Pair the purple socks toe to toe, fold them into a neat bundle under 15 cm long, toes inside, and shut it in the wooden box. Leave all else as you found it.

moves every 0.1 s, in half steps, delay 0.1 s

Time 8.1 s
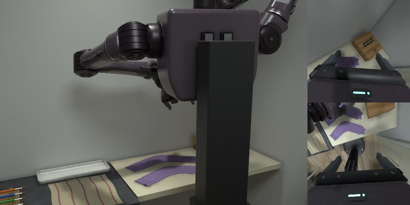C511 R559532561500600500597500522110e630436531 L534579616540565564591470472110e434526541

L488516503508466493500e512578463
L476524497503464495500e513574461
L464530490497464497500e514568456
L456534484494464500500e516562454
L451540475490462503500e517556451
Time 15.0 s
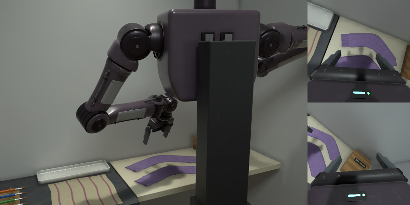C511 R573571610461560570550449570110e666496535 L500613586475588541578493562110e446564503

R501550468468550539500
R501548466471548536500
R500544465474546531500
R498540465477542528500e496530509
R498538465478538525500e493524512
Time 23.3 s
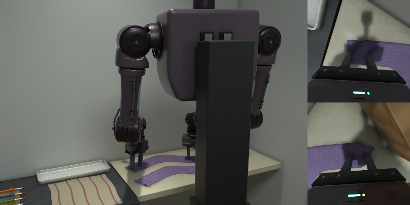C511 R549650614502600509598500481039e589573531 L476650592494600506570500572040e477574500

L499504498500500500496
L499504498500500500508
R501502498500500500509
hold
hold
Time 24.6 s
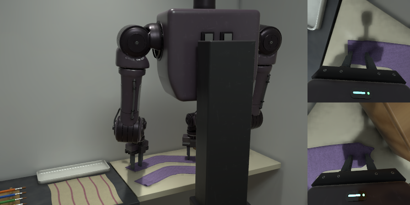C511 R549650614502600509598500481038e589573531 L476650592494600506570500572038e477574501

R494504500500500500490 L507504502500500500490
R490504501499500498490 L508506506500500500490
R490504501 L508504506
R489504499500500500490 L508504506
R491504498500500500490 L507504504500500500490
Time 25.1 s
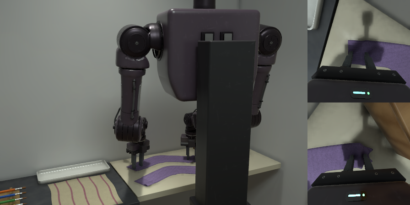C511 R547650615502600509598500481028e588573533 L478650594494600506570500572028e477574503

R491504498500500500490 L509504504500500500490
R492504500500500500490 L509504504500500500490
R496504499500500500490 L505504503500500500490
R501504498500500500491 L502504499
R501504498500500500491 L501504496500500500491
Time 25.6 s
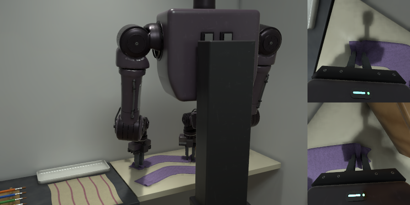C511 R545650615502600509598500481018e587573534 L479650595494600506570500572018e478574504

R501504498500500500491 L501504496500500500491
R503504495499500498495 L499504496500500500495
hold
hold
hold
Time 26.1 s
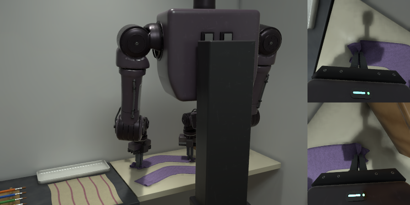C511 R545650615502600509598500481003e587573534 L479650595494600506570500572003e478574504

hold
R501466498502500499500 L499468496503500503500
R501428496506500498500 L499430496506500507500
R502410491508500500500 L502412491506498507500
R507414481508498500500 L506414477504498507500
R512424469508498498500 L513424461503498510500
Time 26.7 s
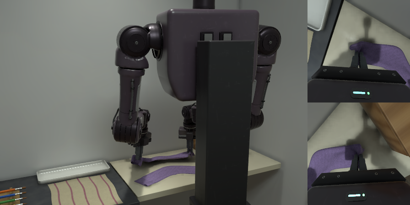C511 R545635614502599514598501481003e593574529 L480635594490599510569500572003e475574497

R518438455508496498500 L520436446501496510500
R522448446506494498500 L525448434498494509500
R522456446506494498500 L524458433498494509500
R515474466 L516476456
hold
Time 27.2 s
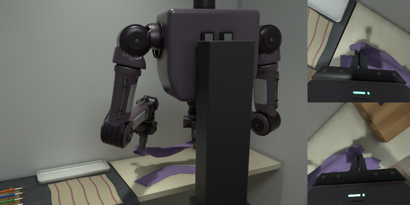C511 R549620603503598520599500485003e604574521 L485621580482598510567505574003e467573489

R500500500
L499500502500498500500
R499500498
hold
hold
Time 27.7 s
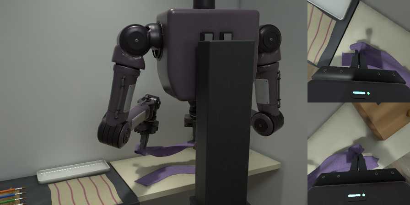C511 R550620602503598520599500485003e605574520 L485620579481598510566505575003e466573488

hold
hold
hold
hold
hold
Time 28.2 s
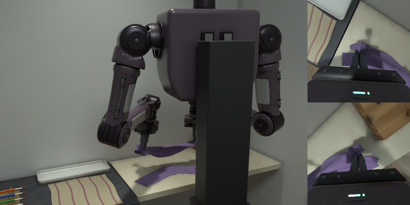C511 R550620602503598520599500485003e605574520 L485620579481598510566505575003e466573488

hold
R509516474 L509516474492502507500
R516532449498500499500 L516532449482502511500
R520538442496500499500 L519538442479500513500
R520538446494500502500 L517538445479498508500
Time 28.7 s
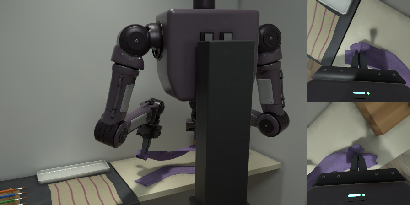C511 R553625594503598518599500485003e609574514 L488626570475597500566517573003e463572489

R518544453494500502500 L515542452485498505500
R513546461494500500500 L513544459492500500500
R511546468 L509544466497500497500
R509544472496500501500 L508546471500498494500
R506544479496500501500 L506546479504498491500
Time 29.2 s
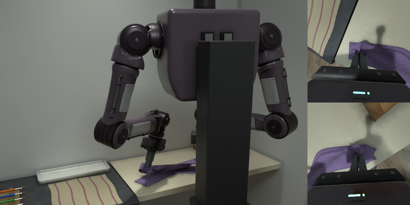C511 R556638584502599513599500485003e610573505 L491638560475597492565523573003e464572484

R504544486494500502500 L506544486505500488500
R504544491494500502500 L506544492510500485500
R504540491494500502511 L507540494515498481510
R508524491 L502524491517500480500
R510508493500500500520 L495508491514500485520
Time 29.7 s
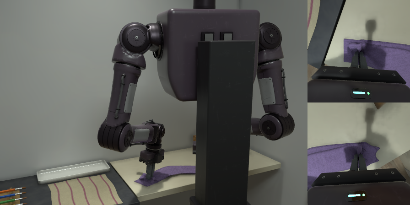C511 R557649581501600508599500485003e606573503 L493649558489599500566507575003e468572477

R512500497 L493500490508500493500
R512500499500500500524 L493500490504500499530
R512500499 L491502490
R510500497500500500510 L491500492500500500517
R512500497 L493500490
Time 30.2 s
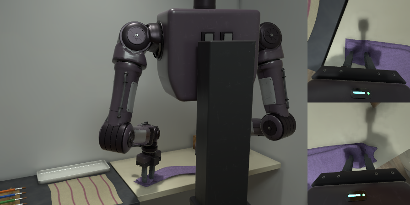C511 R560649580501600509599500485040e606573501 L491649556493600506567500575040e471571469

R512500497 L495500489
R508500498 L496500493
hold
hold
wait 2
R500458500506498498500 L499468498504502505500
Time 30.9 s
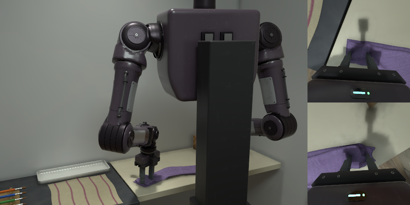C511 R562649580501600509599500485043e606572500 L490649554494600506567500574043e471570467

R497418503512496497500 L502436499507504508500
R490410509514490498500 L511434501509514508500
R485420519513482500500 L517446501508526506500
R481434527511478501500 L521462502506532505500
R479446527509478502500 L523472501505536503500
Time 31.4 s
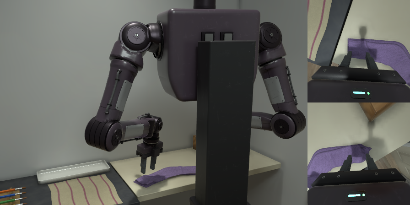C511 R560629584500598519600500495043e615571503 L492635555489598514577500564043e458567467

R480454525508478500500 L523478501505536503500
R480458525508478500500 L523482501503534503500
R480464525504476501500 L525488501501534502500
R480472525502476501503 L525494501500534500500
R480478525502476499500 L525502501499534498500
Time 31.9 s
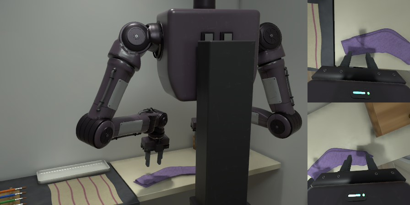C511 R554618591495597525598501518043e610573506 L499630555492598519594501535043e455566469

R480484525502478499505 L525506499498534499500
R480488525500478500500 L524512497496536499500
R481492522499478498507 L525514499496536499500
R481494522499478498500 L525514499496534499500
R483494520498478501500 L523514500496530499500
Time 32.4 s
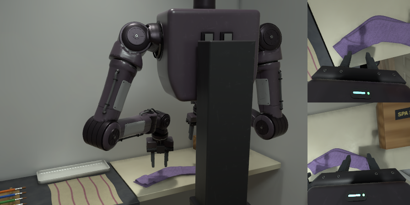C511 R548615598491597523592499539050e600575510 L505633556500598517600500502043e461568469

R489496512498486501500 L514508498498518501500
hold
L501500498500502500500
hold
hold
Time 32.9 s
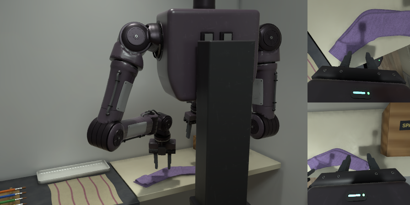C511 R546614601489597521589500546050e596575511 L508635556501599516599500490043e462569470

hold
B501493499
B504482498
B507469497
B510458495
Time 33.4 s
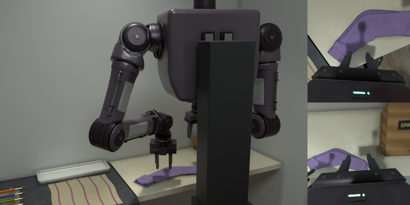C511 R548614601490597522589499546050e600575513 L510635557502599516599500490043e466569472

B512450493
B513445493
B513443493
B512444493
B511449494
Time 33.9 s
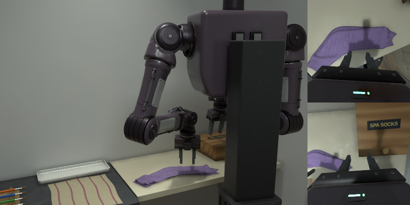C511 R582614616490597522590500544050e632575526 L542635572502599516599500487043e497569489

B510456495
B508465496
B505477497
B503490498
hold
